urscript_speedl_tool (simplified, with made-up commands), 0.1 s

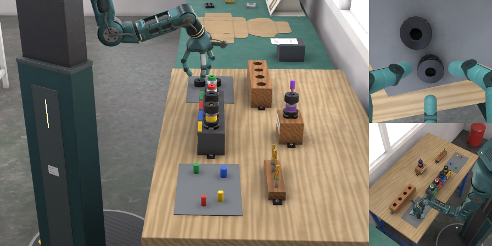R 49 799 2137, 0 100 -1, -73 -1 -68, 54, tips 0 -36 152, 31 18 153, -30 18 152. Base. Camera 849, 0 42 91, 100 1 0

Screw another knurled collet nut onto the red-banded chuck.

speedl(in_tool([-0.001, -0.001, 0.062, 0.00, 0.00, 0.00]), a=5)
rq_move(161)
set_thumb([0.000, 0.000, 0.000])
set_index([0.000, 0.000, 0.000])
set_middle([0.000, 0.000, 0.000])
set_base([0.000, 0.000, 0.00])
